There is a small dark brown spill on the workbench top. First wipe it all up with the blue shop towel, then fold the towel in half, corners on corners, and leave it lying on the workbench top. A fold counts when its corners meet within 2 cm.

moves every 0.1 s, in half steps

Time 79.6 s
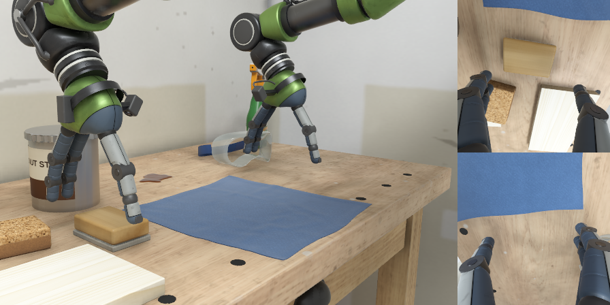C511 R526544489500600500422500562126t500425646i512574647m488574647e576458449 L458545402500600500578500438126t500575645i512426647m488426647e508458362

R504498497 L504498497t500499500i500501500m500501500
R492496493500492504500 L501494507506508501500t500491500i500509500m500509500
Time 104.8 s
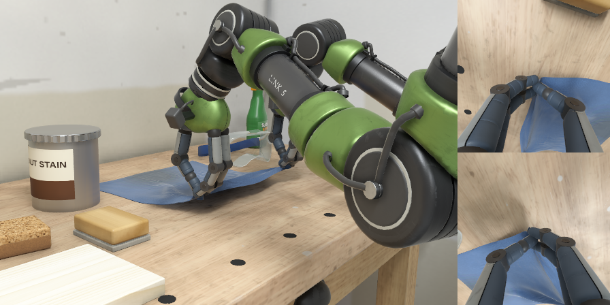C511 R530549488500600500555500417000t500498643i512500646m488500645e603528426 L491549435500600500416500554000t500508644i512499645m488498645e542526355

R573474442 L568474444
R583470432 L579470436
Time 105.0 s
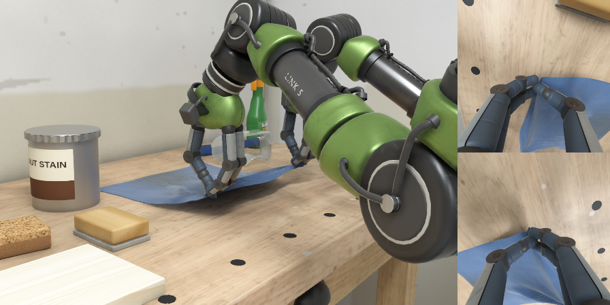C511 R536546483499600500555500417000t500498643i512500646m488500645e607530423 L497546430500600500416500554000t500508644i512499645m488498645e545527351

R590470428 L583470432
R590470428 L584470430
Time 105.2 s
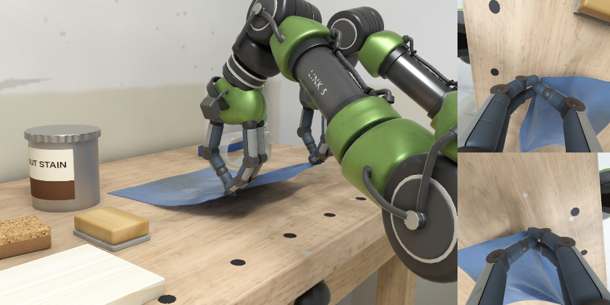C511 R544544477499600500555501417000t500498643i512500646m488500645e613532419 L504544425500600500416500554000t500508643i512499645m488498645e548529347

R589470430 L582470433
R579470436 L574470440
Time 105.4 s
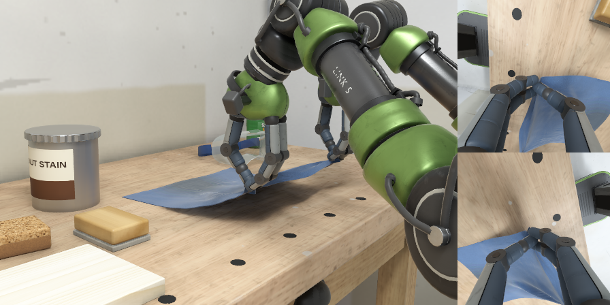C511 R549542472499600500555501417000t500498643i512500646m488500645e618533415 L509542420500600500416500554000t500508644i512499645m488498645e551531342

R559470450 L555470455
R515478485 L511478488
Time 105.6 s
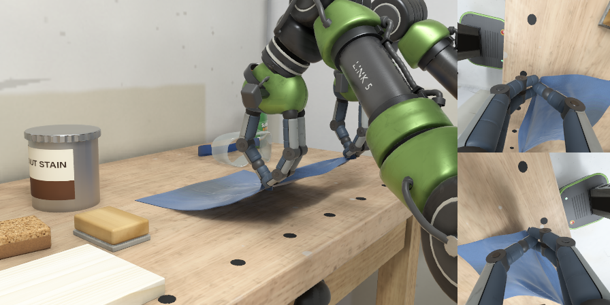C511 R556539467499600500555501417000t500498643i512500646m488500645e623533412 L515539415500600500416500554000t500508643i512499645m488498645e553532339

R472488521 L471488523
R450496541 L448496540
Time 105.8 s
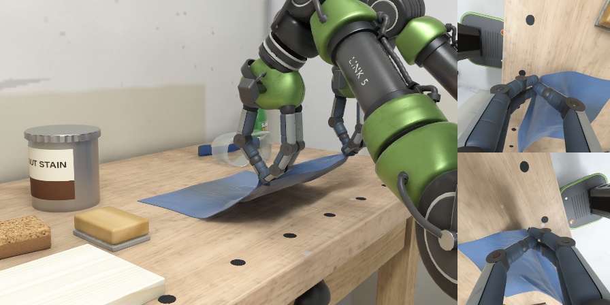C511 R554538468499600500555500417000t500498643i512500646m488500645e621533413 L514538417500600500416500554000t500508643i512499645m488499645e552531341

R451498539 L448498540
R469496524 L467498523
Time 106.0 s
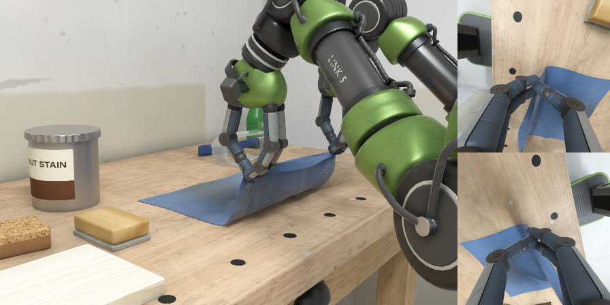C511 R548538473500600499555499417000t500498643i512500646m488500645e616532416 L508538421501600499416501554000t500508643i512499645m488499645e550530345

hold
hold
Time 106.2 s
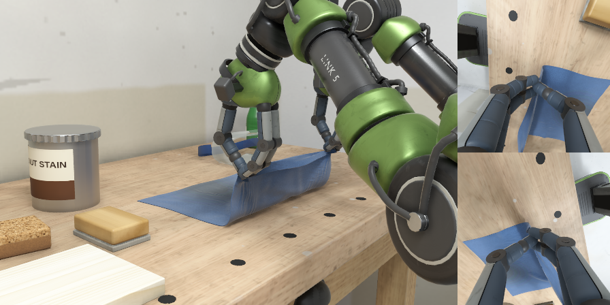C511 R547538473500600499555499417000t500498643i512500646m488500645e614532418 L507538422501600499416501554000t500508643i512499645m488499645e549530346

hold
L501498498
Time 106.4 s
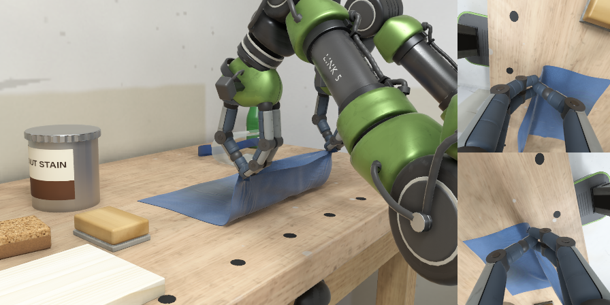C511 R548538473500600500555500417000t500498643i512500646m488500645e614532418 L507538422500600500416500554000t500508643i512499645m488499645e549530346

hold
R500500500
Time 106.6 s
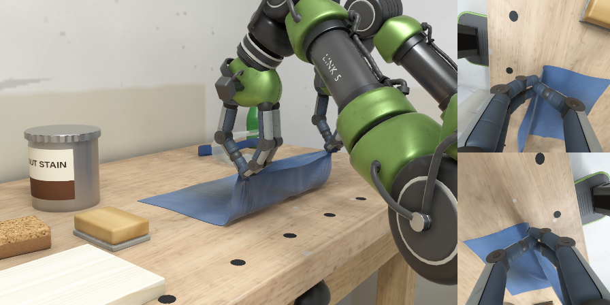C511 R548538473500600500555500417000t500498643i512500646m488500645e614532418 L507538422500600500416500554000t500508643i512499645m488499645e549530346

hold
R503500499 L501500498
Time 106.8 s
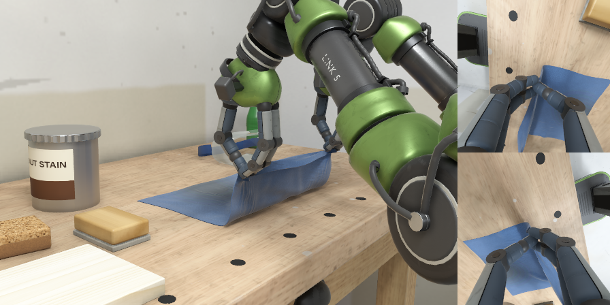C511 R547538473500600500555500417000t500498643i512500646m488500645e614532418 L507538422500600500416500554000t500508643i512499645m488499645e549530346

hold
R500500500
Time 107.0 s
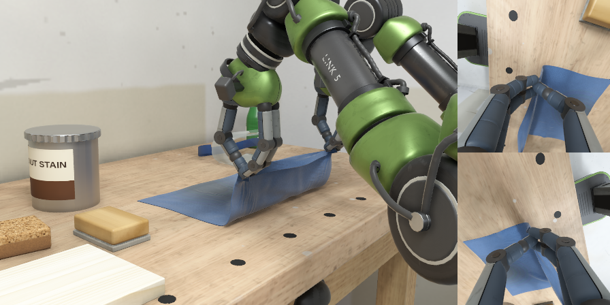C511 R548538473500600500555500417000t500498643i512500646m488500645e615532418 L507538422500600500416500554000t500508643i512499645m488499645e549530346

R500500500
hold
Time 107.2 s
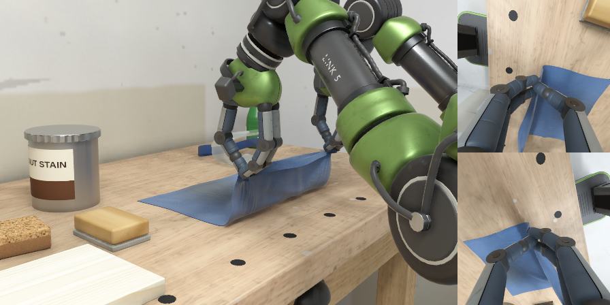C511 R547538473500600500555500417000t500498643i512500646m488500645e614532418 L507538422500600500416500554000t500508643i512499645m488499645e549530346

hold
hold
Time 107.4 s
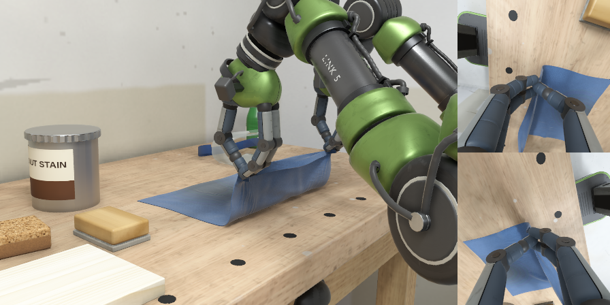C511 R547538474500600500555500417000t500498643i512500646m488500645e614532418 L507538422500600500416500554000t500508643i512499645m488499645e549530346

R488498509 L488498509
R474500522 L472500521
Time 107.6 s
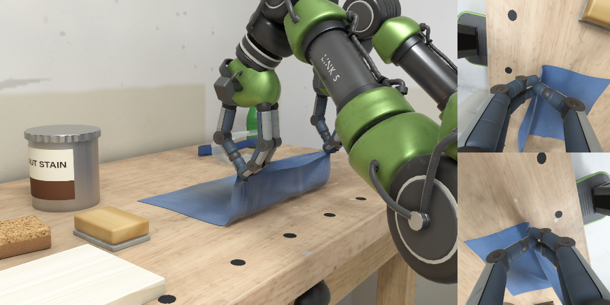C511 R547538474500600500555500417000t500498643i512500646m488500645e614532418 L506538423500600500416500554000t500508643i512499645m488499645e549530347

R452500542 L450500541
R437504557 L435504556
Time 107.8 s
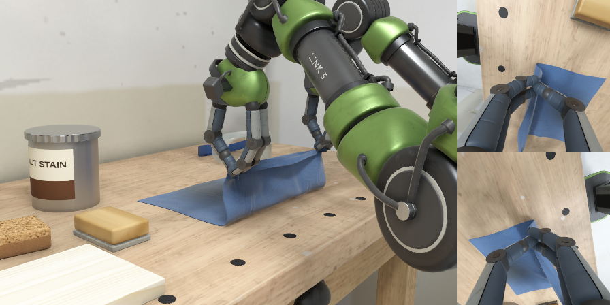C511 R542538478500600500555500417000t500498643i512500646m488500645e611531420 L502538427501600500416501554000t500508643i512499645m488499645e547528349

R428510565 L427512563
R424520568 L423520565
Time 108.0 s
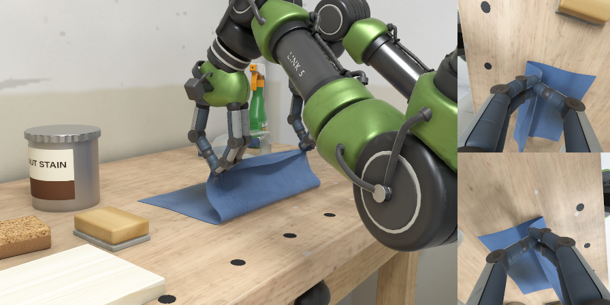C511 R536539484500600499555499417000t500498643i512500646m488500645e606529424 L495539432501600499416501554000t500508643i512499645m488499645e544526354

R424534563 L425532562
R426544560 L425544557
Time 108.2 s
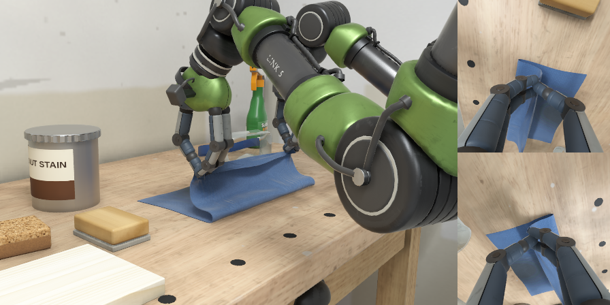C511 R529542489500600499555499417000t500498643i512500646m488500645e601527428 L489542438501600499416501554000t500508643i512499645m488499645e540524359

R428552556 L429554555
R432556554 L430558553
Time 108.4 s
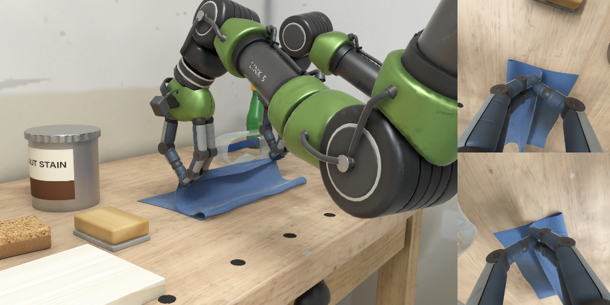C511 R523547494500600499555499417000t500498643i512500646m488500645e597525431 L483547443501600499416501554000t500508643i512499645m488499645e537522362

R439552549 L437550548
R447542542 L445540543
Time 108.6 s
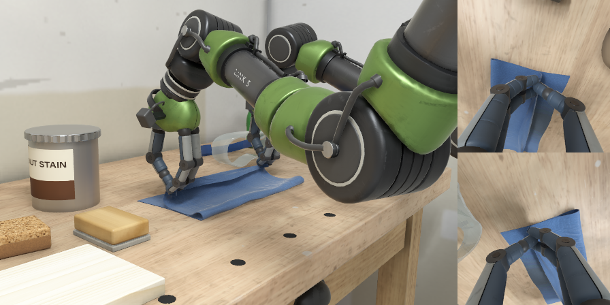C511 R519550498500600499555499417000t500498643i512500646m488500645e594523434 L479550446501600499416501554000t500508643i512499645m488499645e534519365

R457528533 L455528532
R468518526 L466520525
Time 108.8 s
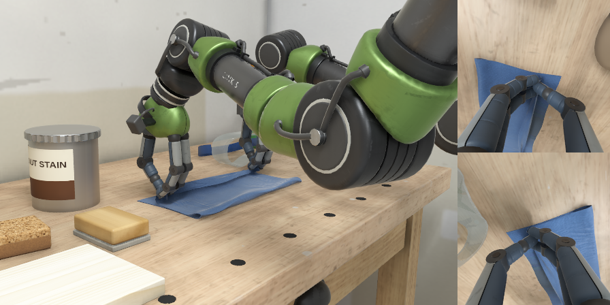C511 R514554502500600499555499417000t500498643i512500646m488500645e591521436 L473554450501600499416501554000t500508643i512499645m488498645e532517368

R481510514 L479510514
hold
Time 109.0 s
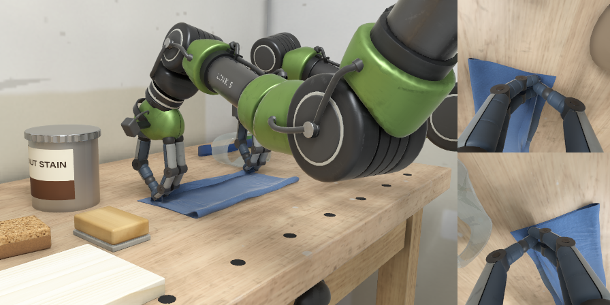C511 R512555503500600499555499417000t500498643i512500646m488500645e589520437 L472555452501600499416501554000t500508643i512499645m488498645e531515369

L498500499
hold
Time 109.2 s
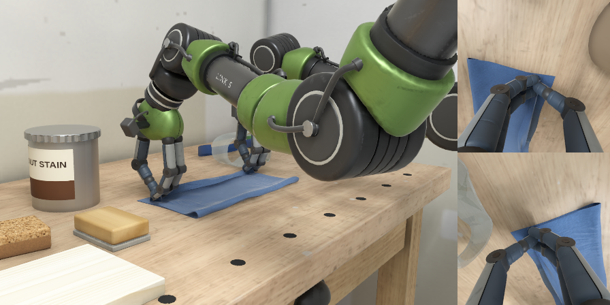C511 R512555503500600500555500417000t500498643i512500646m488500645e589520438 L472555452500600500416501554000t500508643i512499645m488498645e530515369

hold
Rt500520487i500480488m500484490 Lt500477487i500517490m500517490
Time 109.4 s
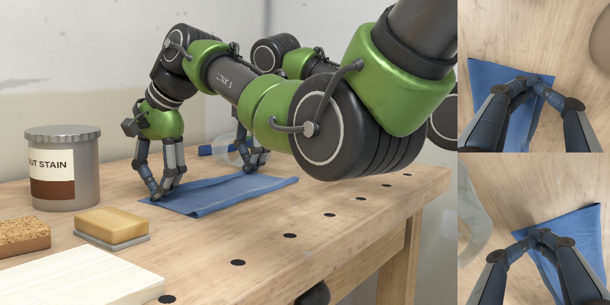C511 R512555503500600500555500417000t500498643i512500646m488500645e589520437 L472555452500600500416500554000t500508643i512499645m488498645e530515369

Rt500505496i500496495m500499497 Lt500491494i500502496m500503496
Rt500486502i500515500m500516501 Lt500509501i500485501m500486501
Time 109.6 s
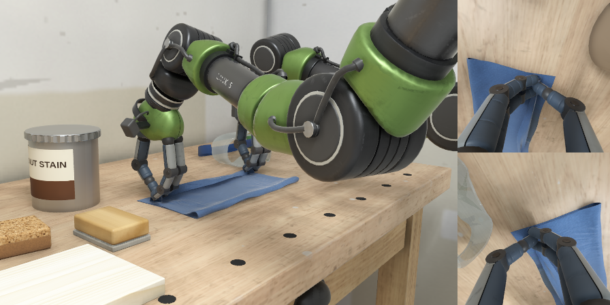C511 R512555503500600500555500417000t500497642i512502645m488503645e589520437 L472555452500600500416500554000t500507643i512498645m488497645e530515369

Rt500479503i500516500m500521502 Lt500516502i500482501m500482501
Rt500479504i500520501m500520502 Lt500519503i500479502m500479502
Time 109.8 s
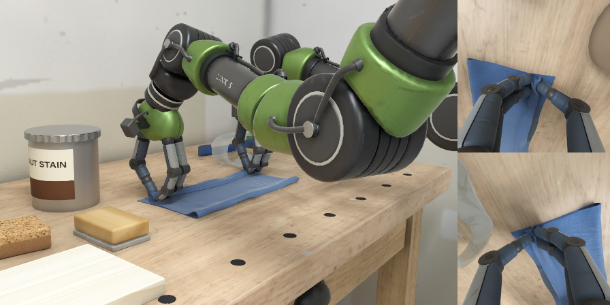C511 R512555503500600500555500417014t500483645i512513646m488516646e589520437 L471555451500600500416500554015t500517644i512485646m488485646e530515369

Rt500489502i500513501m500511501 Lt500510502i500488501m500488501
Ri500507500m500504500 Li500495501m500495501
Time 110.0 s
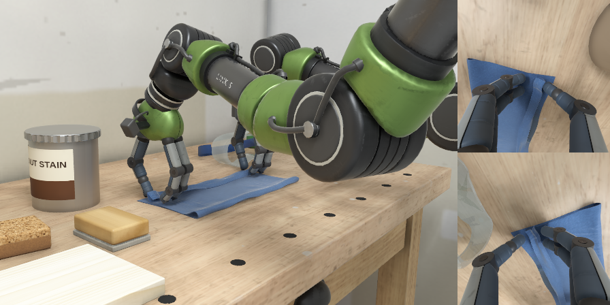C511 R512555503500600500555500417027t500477646i512521646m488522647e589520437 L472555451500600500416500554029t500524645i512478646m488477647e530515369

Ri500502500
Lt500499500m500501500
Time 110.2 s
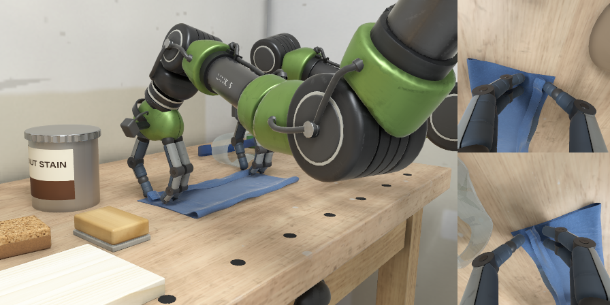C511 R512555503500600500555500417028t500477646i512522646m488522647e589520437 L472555451500600500416500554029t500524646i512477647m488477647e530515369

Li500501500
hold
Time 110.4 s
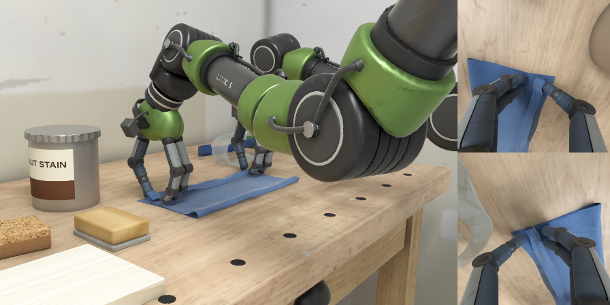C511 R512555503500600500555500417028t500477646i512522646m488522647e589520437 L472555451500600500416500554028t500523646i512478647m488478647e530515369

hold
hold
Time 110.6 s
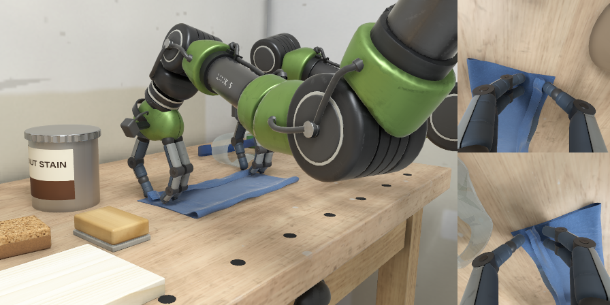C511 R512555503500600500555500417028t500477646i512522646m488522647e589520437 L472555451500600500416500554028t500523646i512478647m488478647e530515369

hold
R502496496 L502498496
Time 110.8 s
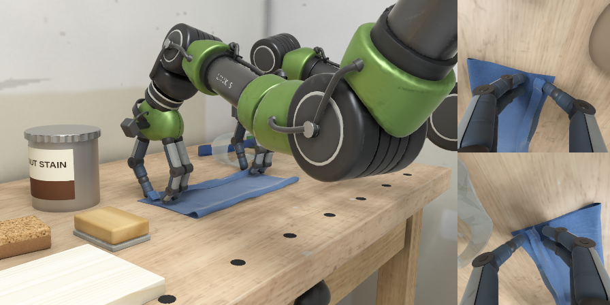C511 R512555503500600500555500417028t500477646i512522646m488522647e589520437 L472555452500600500416500554028t500523646i512478647m488478647e530515369

hold
hold
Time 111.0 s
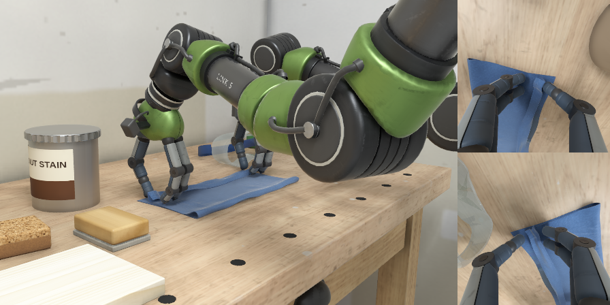C511 R512555503500600500555500417028t500477646i512522646m488522647e589520437 L472555451500600500416500554028t500523646i512478647m488478647e531515369

hold
R490498506509500509500 L492498507509500509500
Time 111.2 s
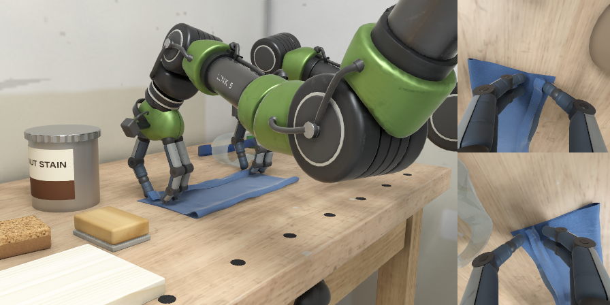C511 R512555503500600500555500417028t500477646i512522646m488522647e589520437 L472555451500600500416500554028t500523646i512478647m488478647e531515369

R481498514514500519500 L481498514516500520500
R472498521521500528500 L472496521521500528500
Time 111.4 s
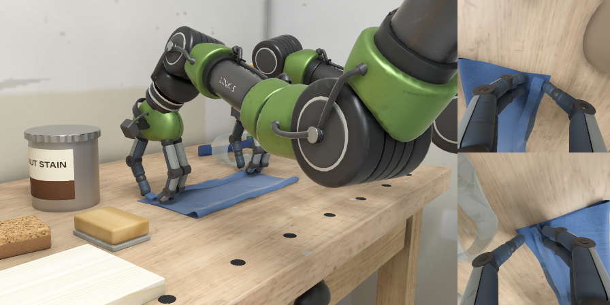C511 R510555505494600505555507417028t500477646i512522646m488523647e590521437 L470555453494600505416492554028t500523646i512478647m488478647e531516368

R469494524525500530500 L468492526524500531500
R465490526527500531500 L467490527524500531500
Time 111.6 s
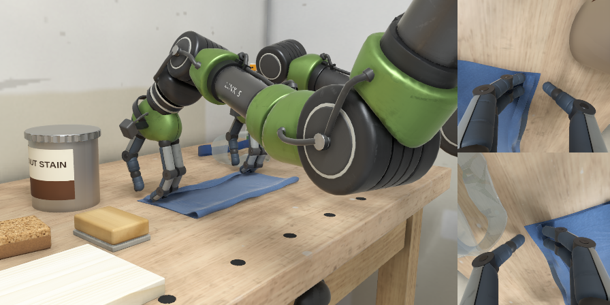C511 R508555507487599510554515417028t500477646i512522646m488523647e592522435 L467554455487599510417484553028t500523646i512478647m488478647e533518367

R466484525523500529500 L468486526523500529500
R478464515m500499500 L478464515
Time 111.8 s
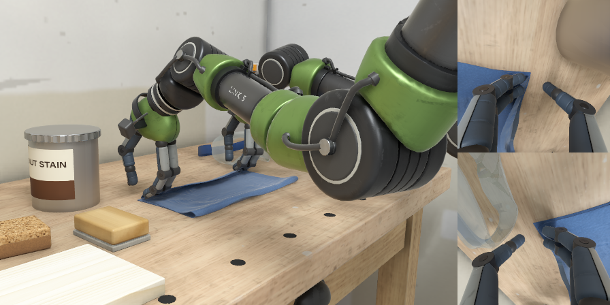C511 R504553510477596518552528419028t500477646i512522646m488523647e593523434 L463553458477596518419471551028t500523646i512478647m488478647e534519365

R495438504504500505500 L493440501504500505500
R523418487493500492500 L516418479493500492500
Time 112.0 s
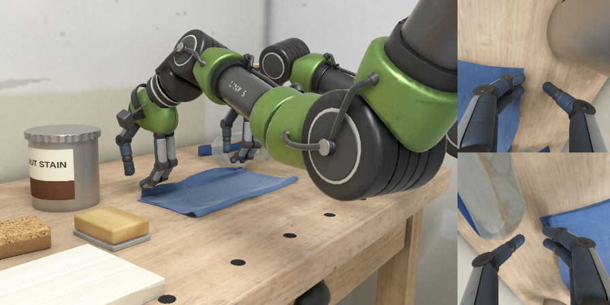C511 R504548510476595519552529419028t500477646i512522646m488522646e593523434 L463548458476595519419470551028t500523646i512478647m488478647e534519365

R547408473486500481500 L536410460486500481500
R563408464482500479500 L549408447483500477500
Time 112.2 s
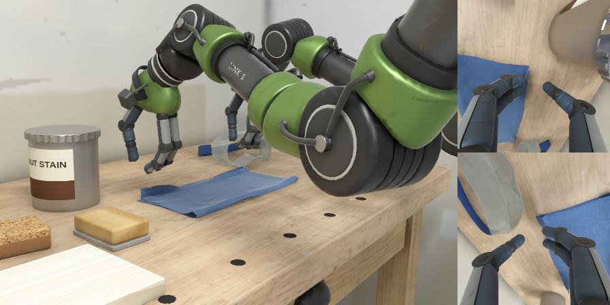C511 R508540508481597515553523418028t500477646i512522646m488522646e592522435 L466540455482597515418477552028t500523646i512478647m488478647e533518366

R565412460481500476500 L553412445481500476500
R558428466484500480500 L545426452484500480500
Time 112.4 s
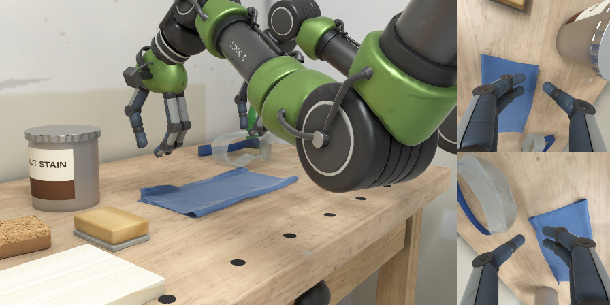C511 R513533504488599510554515417028t500477646i512522646m488522646e591521437 L471533450488599510416485553028t500523646i512478647m488478647e532517367

R542446473488500484500 L535446462488502484500
R528470483491500491500 L520468477491502491500
